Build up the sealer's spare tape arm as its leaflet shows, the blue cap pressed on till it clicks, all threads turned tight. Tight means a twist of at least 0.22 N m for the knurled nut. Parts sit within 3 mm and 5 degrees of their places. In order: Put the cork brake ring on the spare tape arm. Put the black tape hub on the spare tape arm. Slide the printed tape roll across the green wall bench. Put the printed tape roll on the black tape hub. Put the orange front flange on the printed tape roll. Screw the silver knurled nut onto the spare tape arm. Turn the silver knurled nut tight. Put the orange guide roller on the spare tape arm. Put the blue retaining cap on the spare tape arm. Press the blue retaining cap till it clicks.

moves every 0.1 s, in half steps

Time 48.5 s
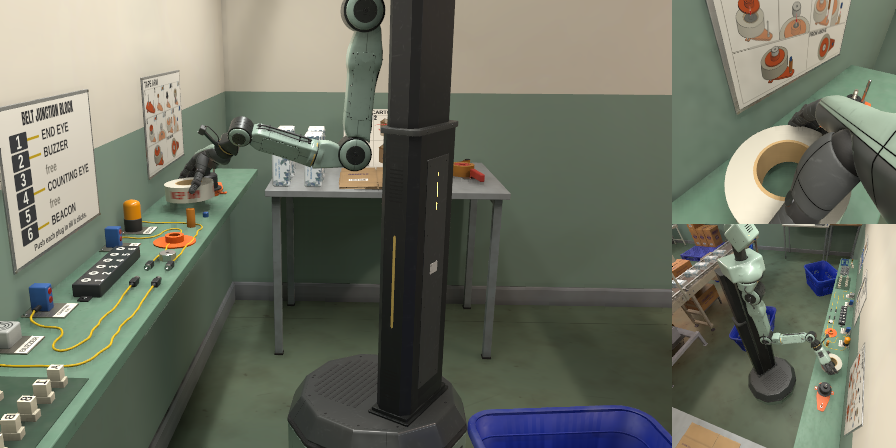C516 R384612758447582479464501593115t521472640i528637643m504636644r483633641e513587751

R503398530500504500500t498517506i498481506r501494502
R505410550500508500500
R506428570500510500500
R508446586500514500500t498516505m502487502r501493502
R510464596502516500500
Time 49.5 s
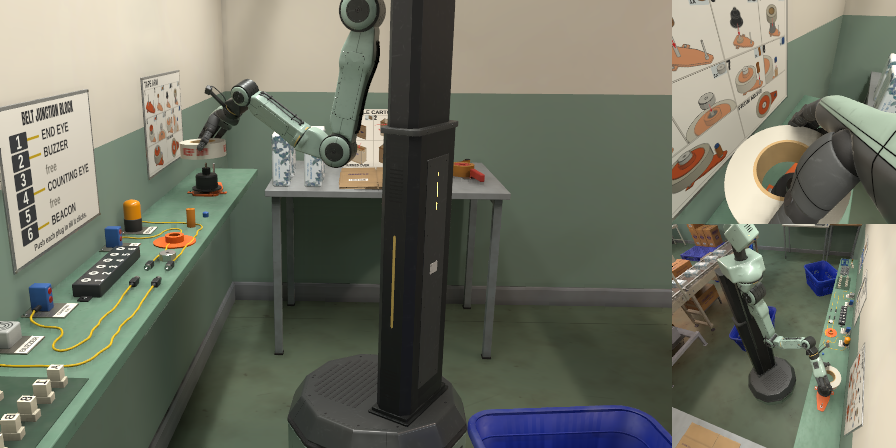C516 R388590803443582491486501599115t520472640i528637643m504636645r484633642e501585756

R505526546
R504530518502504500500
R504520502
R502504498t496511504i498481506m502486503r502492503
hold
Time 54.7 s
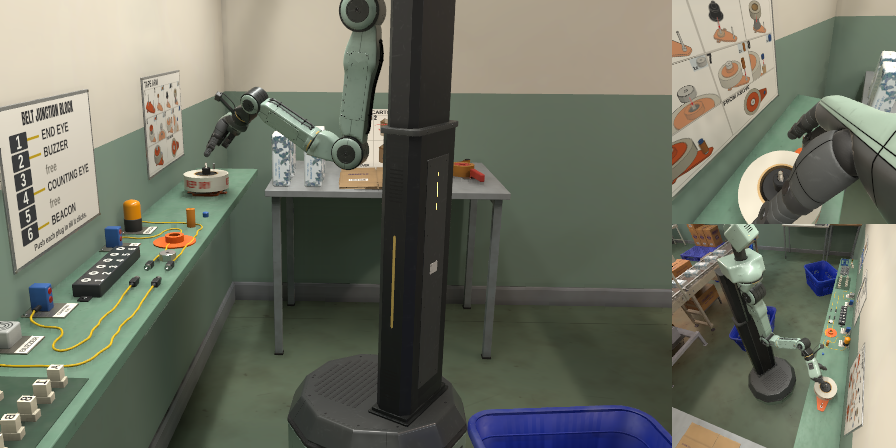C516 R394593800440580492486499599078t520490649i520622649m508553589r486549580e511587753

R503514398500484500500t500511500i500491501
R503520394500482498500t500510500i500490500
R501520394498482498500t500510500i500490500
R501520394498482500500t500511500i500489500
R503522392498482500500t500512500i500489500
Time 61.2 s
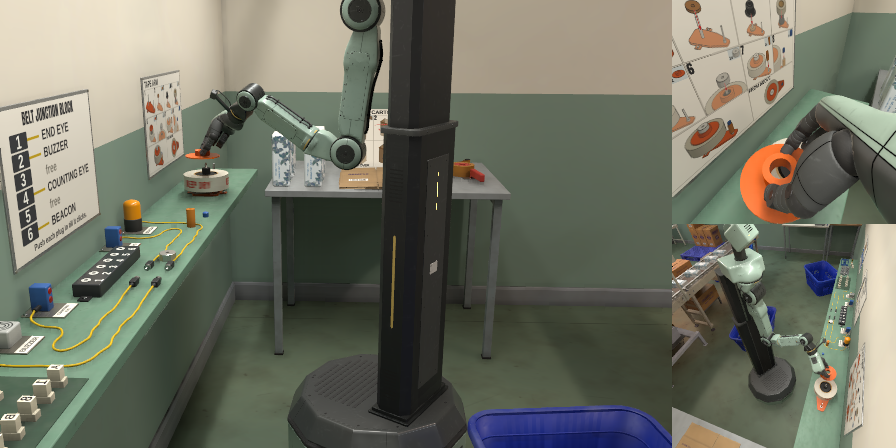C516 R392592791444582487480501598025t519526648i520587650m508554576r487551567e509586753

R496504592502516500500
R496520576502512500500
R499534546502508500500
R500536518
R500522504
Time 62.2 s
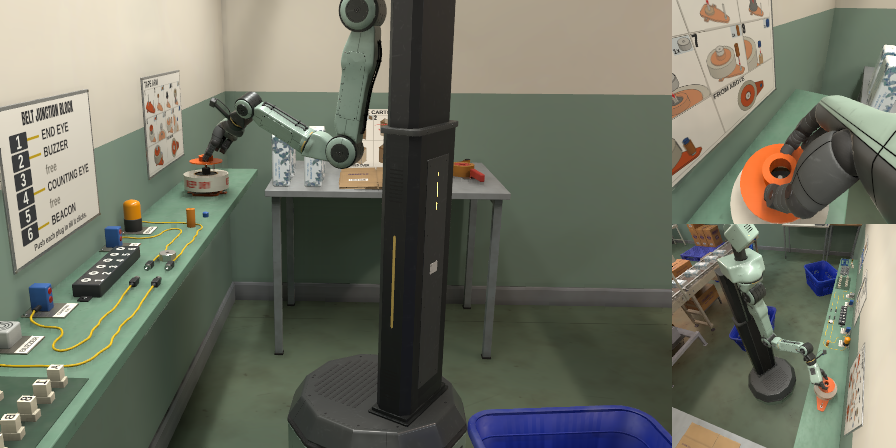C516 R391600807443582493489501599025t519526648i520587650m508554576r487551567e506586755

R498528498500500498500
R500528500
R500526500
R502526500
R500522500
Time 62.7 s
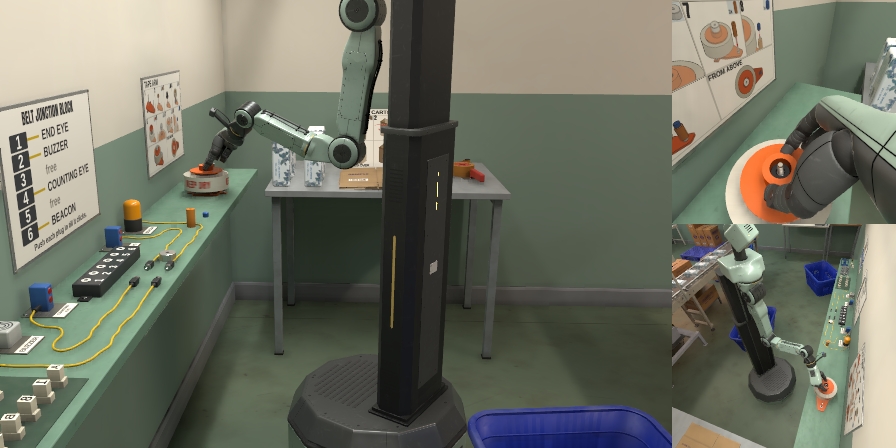C516 R391608807444583493489501599025t519526648i520587650m508554576r487551567e508586755

R500518500
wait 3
R500502500t502511498i501489498r500501500
Rt500504500i500496500r500501500
Rt500499500i500501500r500499500
R502498500r500499500
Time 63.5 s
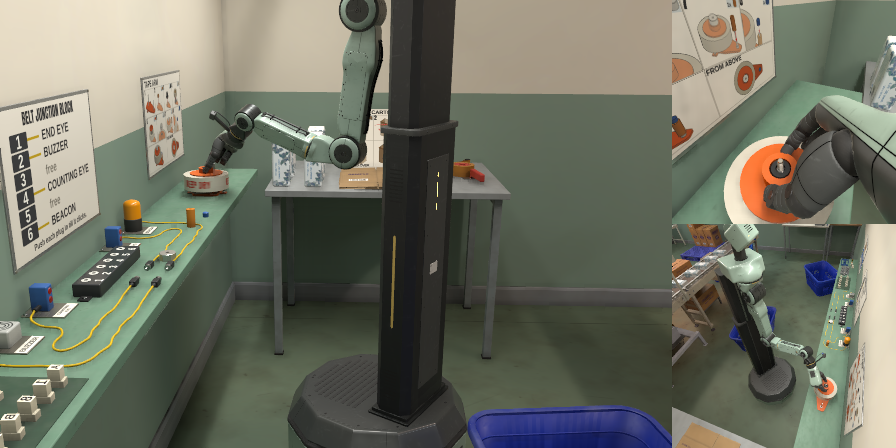C516 R391609807444582493489501599027t520525649i520588650m508554576r487552567e509586755

R508480500t500499500i500501500
R512458496t500501500i500499500
R515448472500494498500t500499500i500501500
R515454444500486494500t500497500i500502500m500499506r500499505
R510476418500478492500m500498509r500499506
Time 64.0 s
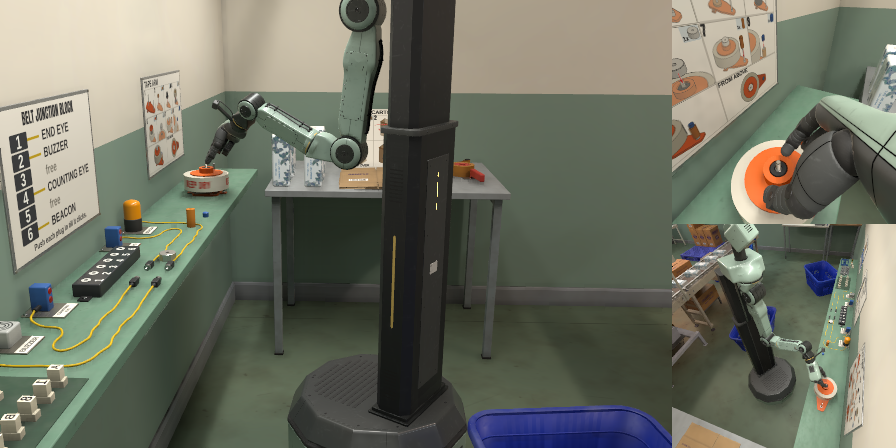C516 R394600801446584491484501599029t519523648i520589650m508553577r487550568e510586754

R502498402502474490500i500502500m500498509r500500508
R499510396502474488500m500500507r500499507
R499512394502474490500t500499500m500501505r500499506
R499512392502472490500
R499510394502472490500
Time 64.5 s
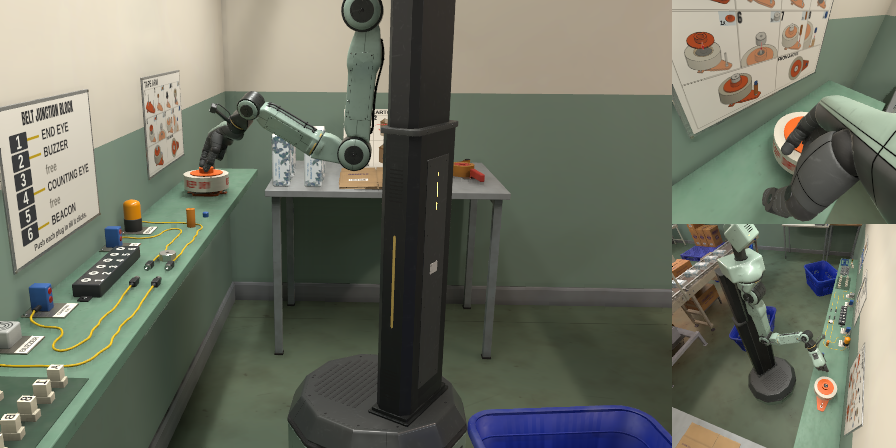C516 R395601772457589482461500592032t519521648i520591650m508552589r487549579e514587752

R499510394502474490500
R497510392504472490500
R497510392504472490500
R499510392504472490500
R499512394504472492500
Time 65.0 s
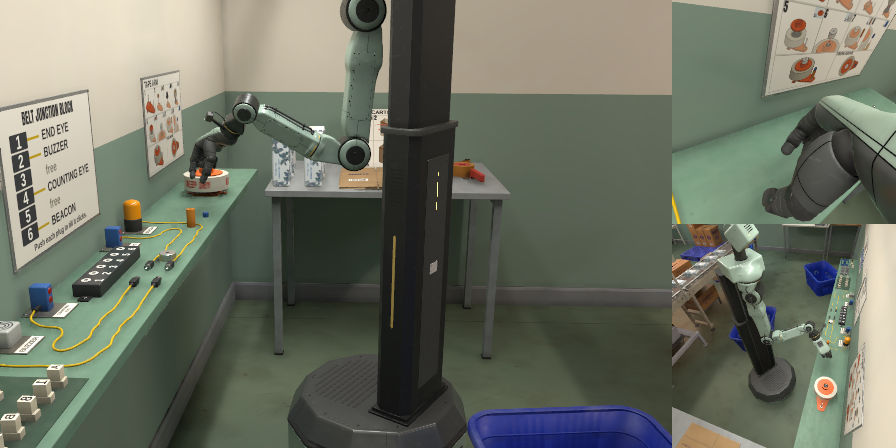C516 R396604743471593478440500580032t519521648i520591650m508553589r487549579e511587750

R499512392504474492500
R499510392506474492500
R499510392506472492500
R499512390506472492500
R499512390506474492500
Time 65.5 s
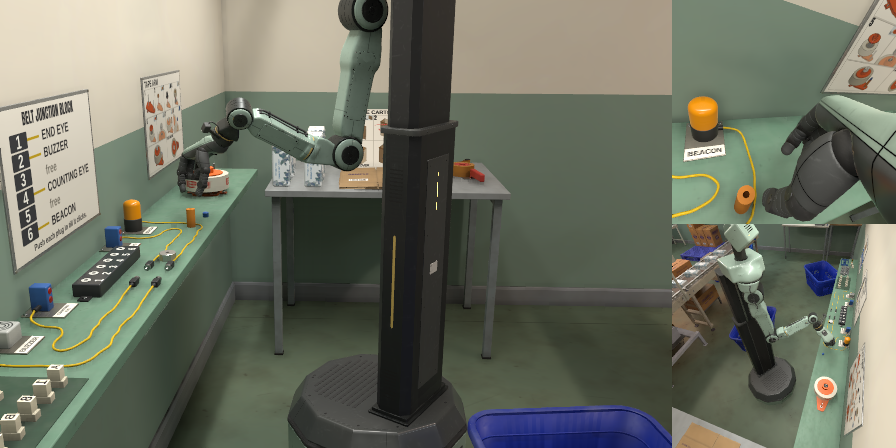C516 R396608713483596479422500563032t519521648i520591650m508553589r487549579e504586744

R499510392508474494500
R499510392508472494500
R501510390508472494500
R501510390508474494500
R501510392508474496500
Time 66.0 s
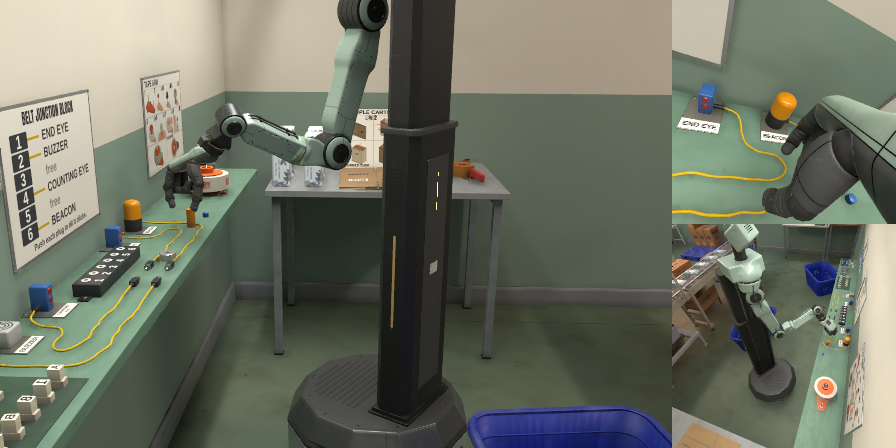C516 R397611683493599485409500542032t519521648i520591650m508553589r487549579e494582733

R501510392508474496500
R501510392508474496500
R501510392508474496500
R501510390508474498500
R501510392508474500500
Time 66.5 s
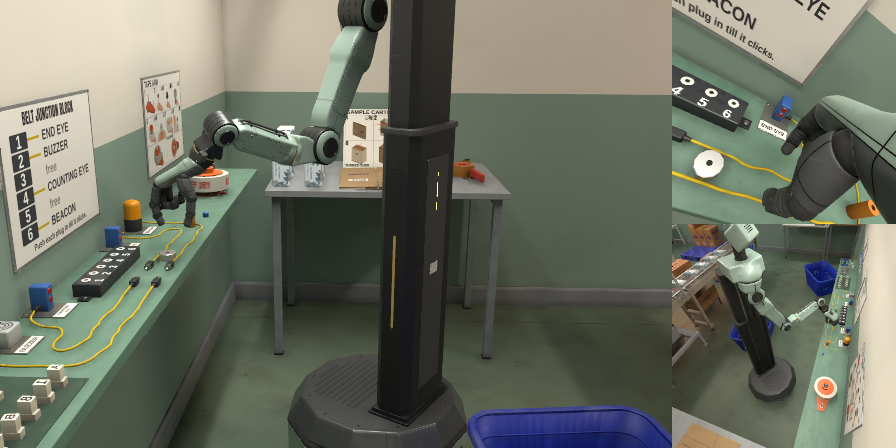C516 R397614654499600494402500518032t519521648i520591650m508553589r487549579e486575717

R500510402508476500500
R502510416506480498500
R501518444502486500500
R499526472
R500520492500498500500i499500500
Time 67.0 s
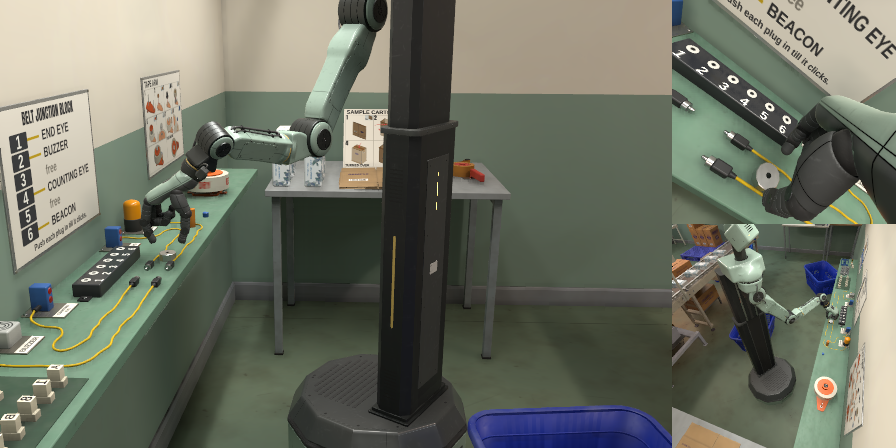C516 R398619635500600500400500503032t519521648i520591650m508553589r487549579e482568706

hold
hold
R500512502
R500524502
R500528502
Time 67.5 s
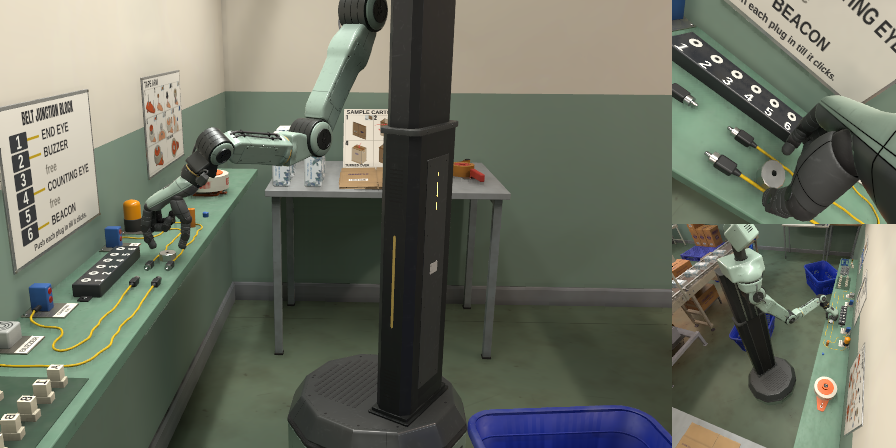C516 R398622635500600500400500502032t519521648i519592650m508553589r487549579e482568706

R498524502t500502500i500499500
R500522502t500505500i500495500
R500518500
R500510500t500504500
R500502500t500504500i500496500
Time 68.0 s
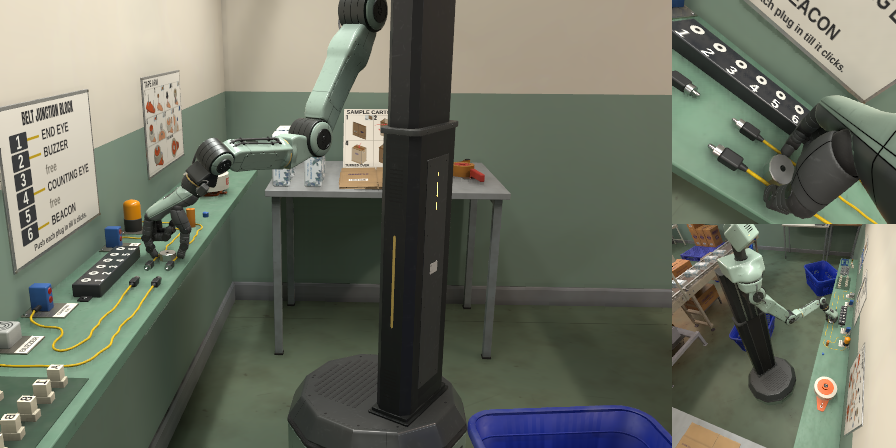C516 R397628635500600500400500502026t519525649i519588650m508552589r487549579e482569706

Ri500496500
Rt500504500i500496500
Rt500504500i500496500
Rt500504500i500500501
Rt500502500i500497500
Rt500505499i501493499m500500498r500500498
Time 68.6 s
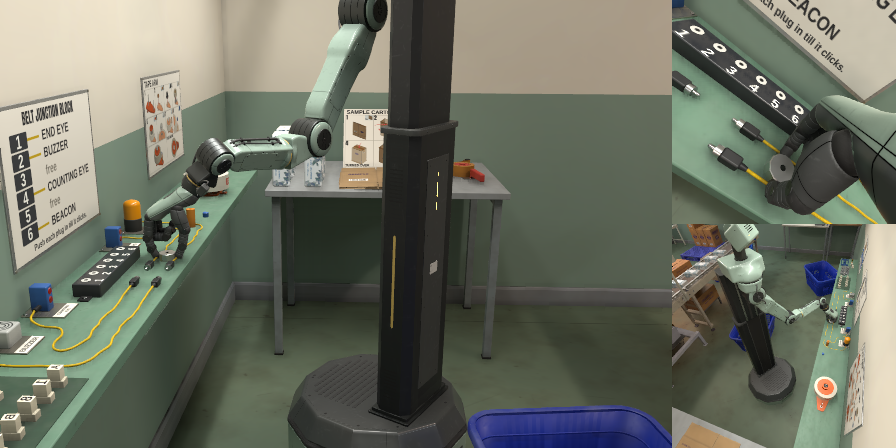C516 R398628635500600500400500502020t519529649i520585651m508552589r487549579e482569706

R500496500t501508498i502488497m500500496r500500496
R500478502
R500454506t501511498i501489498m500500496r500500497
R499440530498502500500t501512498m500500496r500500497
R499440558500504500500m500500496r500500497
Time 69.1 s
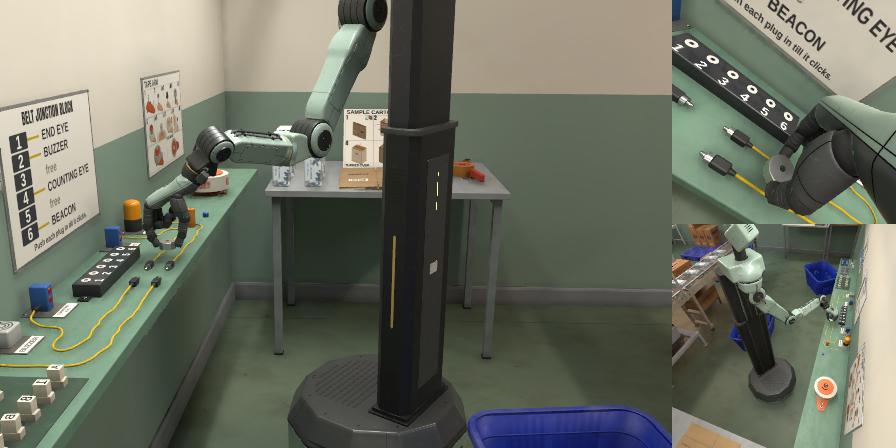C516 R397619638500600499400500503019t519530649i520583650m508553584r487549575e482570708

R498458584500504498500m500500496r500500497
R495476600500506498500m500500496r500501497
R493488606502506500500
R495490606502506500500m500500497r500501497
R495490606
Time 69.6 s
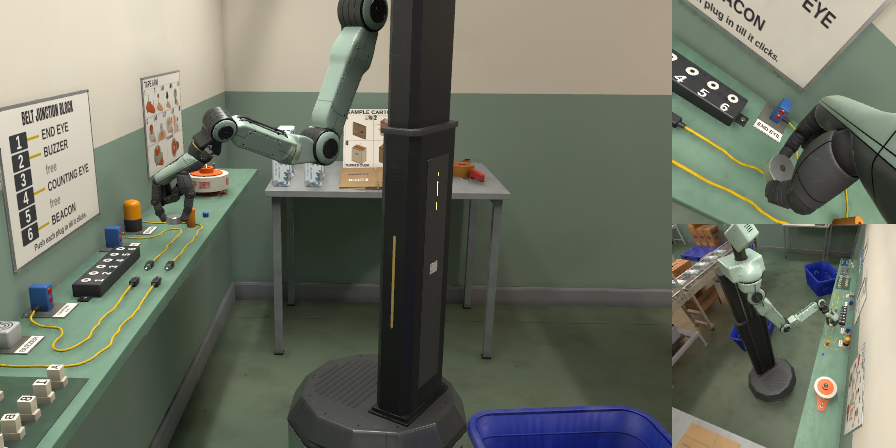C516 R396612664500600499400500508019t519530649i520583650m508553578r487550570e488578723

R495490608502504498500m500501498r500501498
R495490608502506498500
R495488606502506500500m500501499r500502499
R495488606502506500500
R495488606500506500500
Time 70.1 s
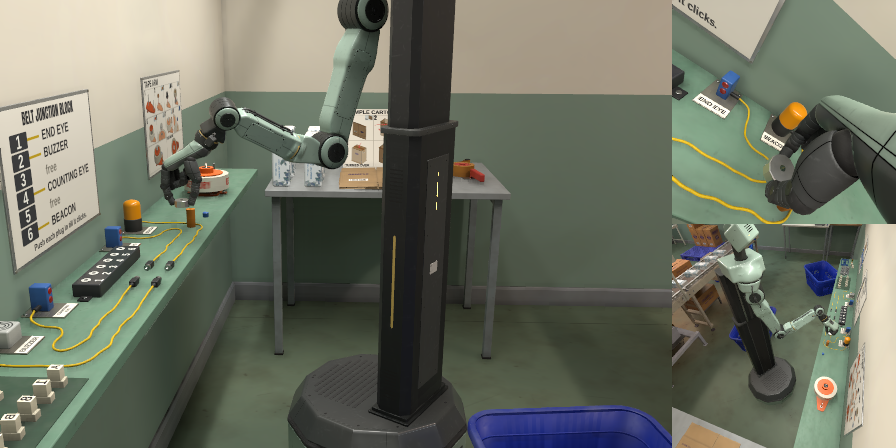C516 R395608694500600499401500513019t519530649i520583650m508554576r487552568e494583736

R495488604500506500500
R495490604502506500500
R495490604502506500500
R495488604502506500500
R495488604502506500500
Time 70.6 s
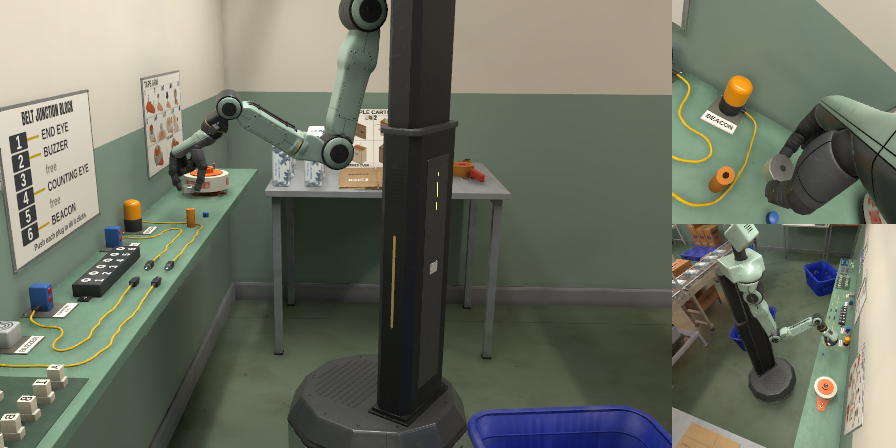C516 R394605723500600499402500518019t519530649i520583650m508554576r487552568e498585745

R495488604502506500500
R495488604502506500500
R495488604502506500500
R495488606502506500500
R495488606502506500500
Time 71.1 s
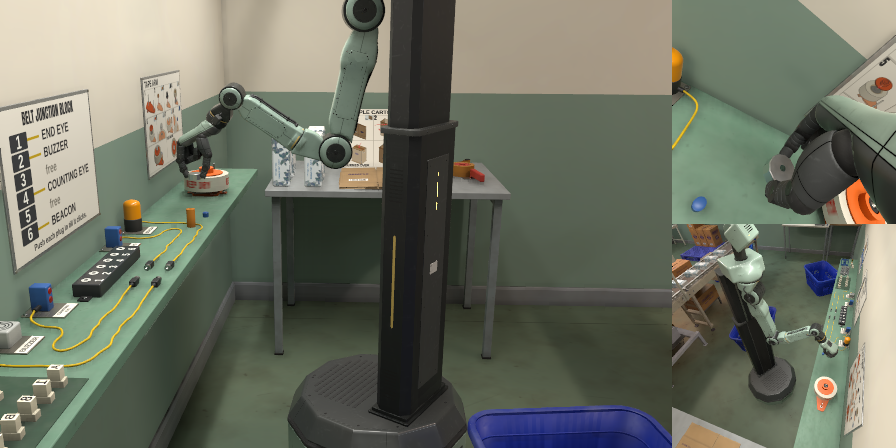C516 R392602752500600499403500523019t519530649i520583650m508554576r487552568e498585751

R495488604500506500500
R495488604500506500500
R495488604502506500500
R495488604
R495486604502504500500
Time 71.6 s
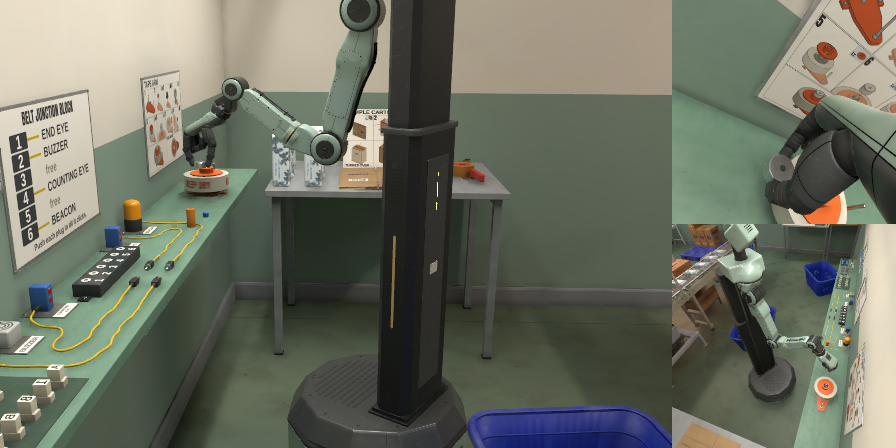C516 R391599781500600499404500527019t519530649i520583650m508554576r487552568e493583758

R495488604502506500500
R495490600502506500500
R496492590502506500500
R498506562
R499520532
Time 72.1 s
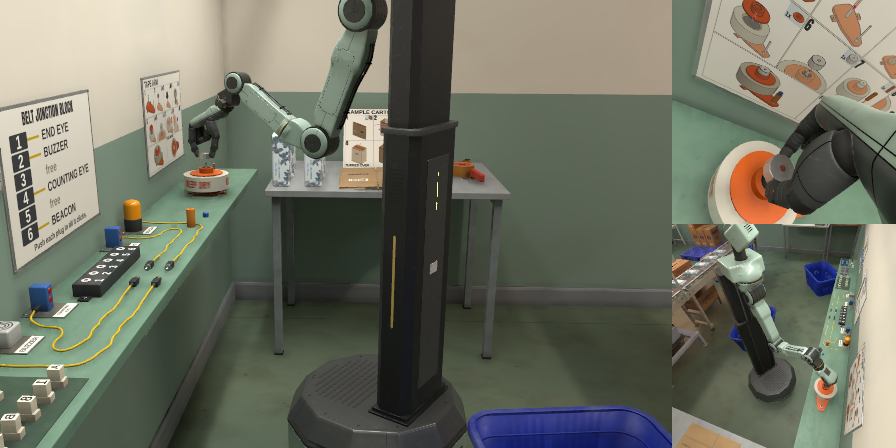C516 R389597805500600499405500532019t519530649i520583650m508554576r487552568e487581767

R500516510
hold
R500500500500502500500
R500500500
hold
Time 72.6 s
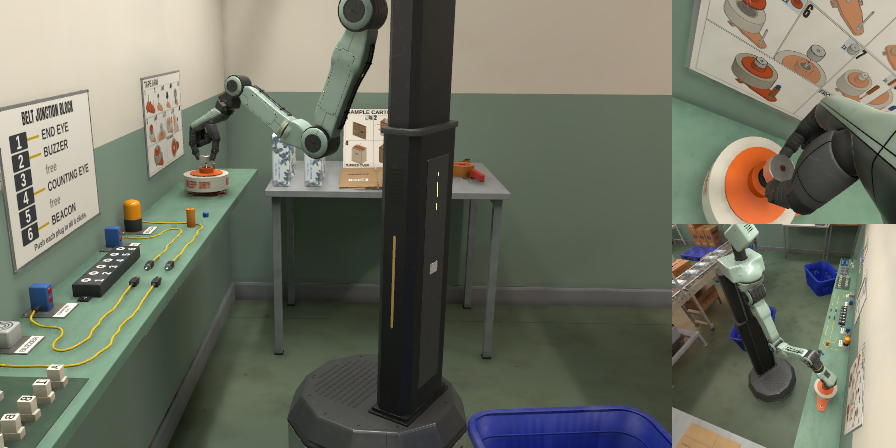C516 R389599807500600499405500532019t519530649i520583650m508554576r487552568e487581767

hold
R502502498
R502506498502500500500
R500512498
R500516500
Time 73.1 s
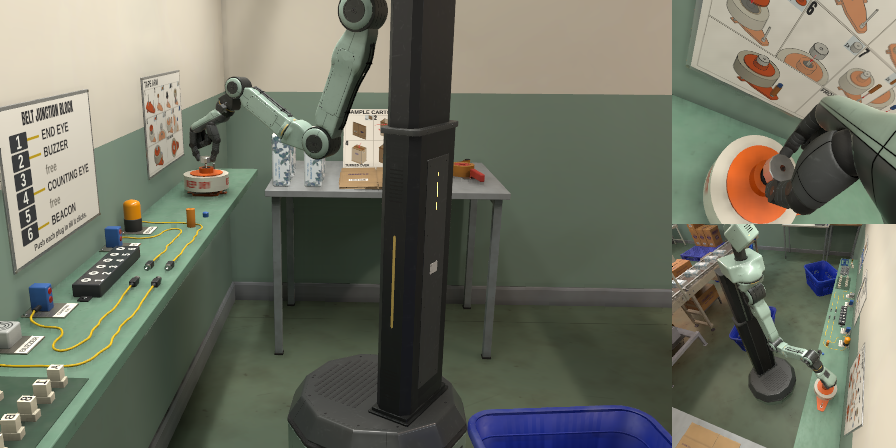C516 R390601807500600500405500532019t519530649i520583650m508554576r487552568e488581767

R500516500
R500514500
R500508500
hold
R500502500
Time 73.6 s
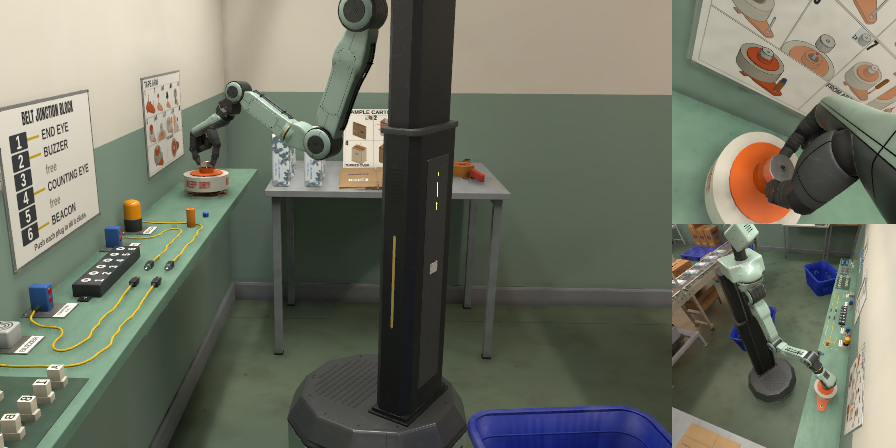C516 R390604807500600500405500532020t519530649i520583650m508554576r487552568e489582766

hold
Rt501508498i501491498
Rt500503500i500497500
Rt500499500i500501500
hold
R504502502t500499500i500501500
R526500513t500499500i500501500
R547498521498498500500t500497500i500503500
R558500507498496500500t500494500i500503499m500499504r500498503
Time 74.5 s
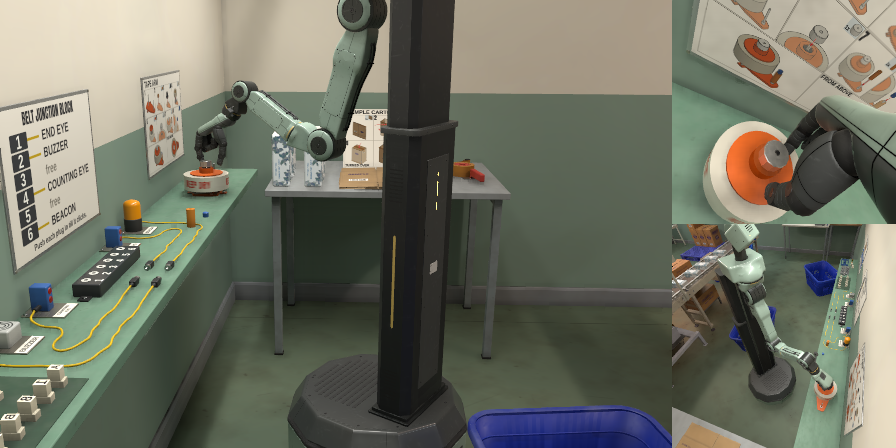C516 R396604810500600500405500532028t519527649i519594651m508554576r487552568e493582766

R558500489500496500500t500494500m500500507r500499506
R543500467500496500500m500500507r500499506
R519500448498494498500i502490499m500500507r500499507
R489500442498492498500i502492499m500499506r500499505
R463502451500492500500m500500503r500498505
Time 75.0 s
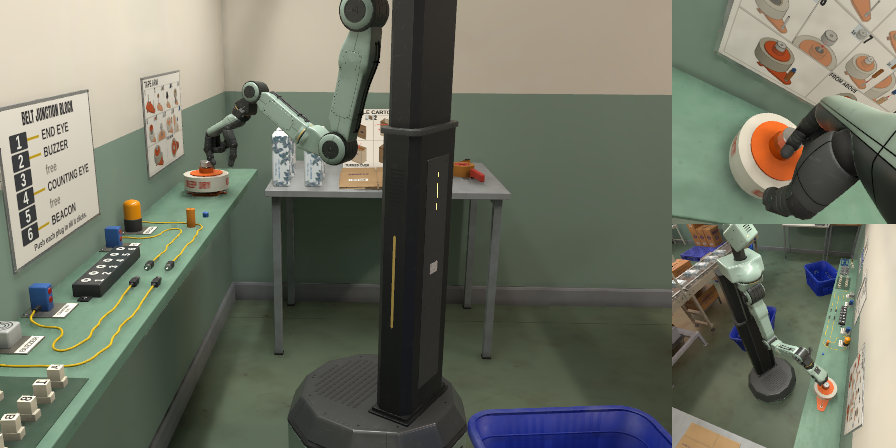C516 R402604801500600500404500529027t519522649i520584648m508553587r487550577e500585761

R448504479500492500500m500500503
R448504511i500506501m500500502
R465502537500496500500i499508502
R483500550500496500500i498510502m500500501
R508500558i497510502
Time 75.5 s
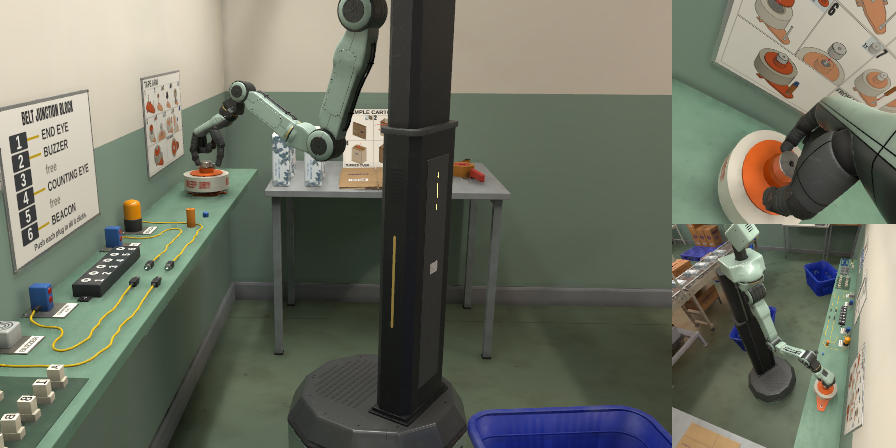C516 R393604805500600500403500523033t519522649i521596651m508553589r487548579e492582765

R533504551500500500500i497502500
R547502525500498500500i498496499
R550498495500496500500i499493499
R537498469500496500500i500492499
R517500450500496500500i501490500
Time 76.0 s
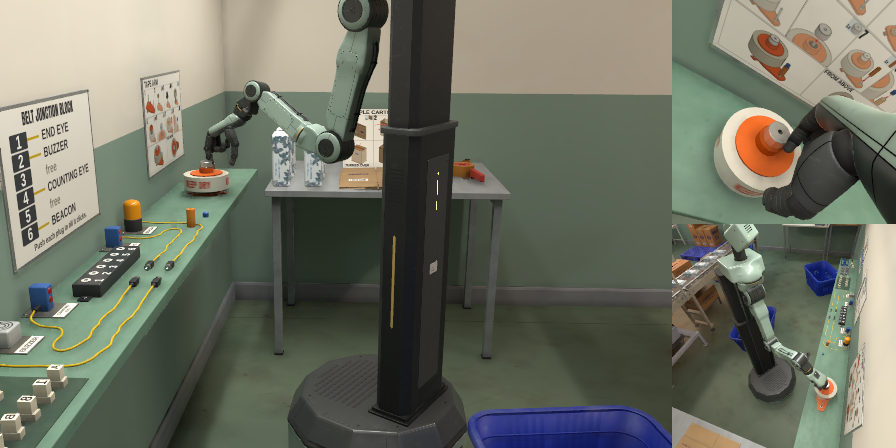C516 R404604809499600500403499523032t519522649i519593650m508553589r487548579e498584765

R491502442500492498500i501490500
R467502447500490498500i500499500
R451504475i499504500
R448504505498494500500i499507501
R461500535i499509501
